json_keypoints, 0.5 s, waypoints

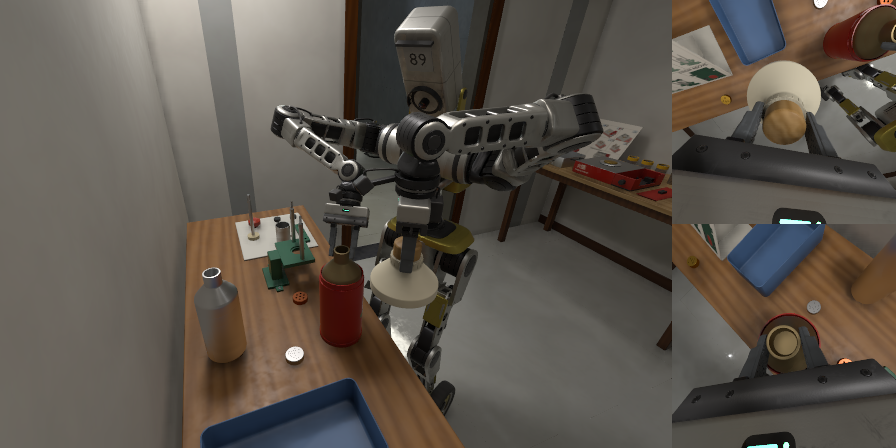R 429 6 275, 49 30 -82, 52 -85 0, 41. L 510 239 420, 0 0 -100, -85 -53 0, 55. Base. Camera 951 494 753, -63 -61 -48, -70 71 1
{"right": {"points": [370.8, -29.5, 373.7, 413.3, 32.4, 275.1, 445.4, -19.9, 275.3]}, "left": {"points": [510.6, 239.3, 539.9, 478.4, 219.5, 419.9, 542.3, 259.0, 419.8]}, "base": [0.0, 0.0, 0.000]}

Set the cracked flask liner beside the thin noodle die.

{"right": {"points": [371.6, -29.7, 570.6, 417.2, 28.3, 472.4, 444.2, -15.7, 472.6]}, "left": {"points": [509.9, 239.4, 540.4, 482.1, 222.2, 420.5, 537.5, 256.5, 420.4]}}
